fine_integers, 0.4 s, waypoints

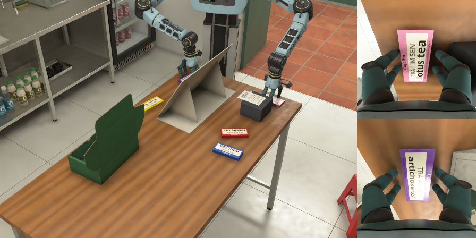R 399 -77 797, -1 0 -100, 49 87 0, 71, tips 19 -44 131, 19 44 131, -19 44 131, -19 -44 131. L 495 365 796, -1 -1 -100, 92 -39 0, 72, tips 19 44 131, 19 -44 131, -19 -43 131, -19 44 131. Base. Camera 2261 369 1984, -76 -21 -61, -26 97 0
39935,-7674,79730,-7924,-30337,24,7142,1899,-4377,13108,1857,4385,13110,-1857,4379,13084,-1857,-4394,13093,49526,36490,79649,26212,17294,-146,7178,1876,4393,13106,1857,-4405,13136,-1857,-4349,13133,-1857,4390,13094,0,0,0

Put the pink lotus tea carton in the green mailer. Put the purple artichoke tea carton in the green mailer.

39905,-7664,79522,-7933,-30373,-43,6976,1897,-4077,13107,1857,4102,13109,-1857,4095,13084,-1857,-4109,13093,49533,36463,79456,26186,17269,-50,7041,1875,4102,13105,1857,-4170,13136,-1857,-4114,13133,-1857,4090,13096,-1,5,0
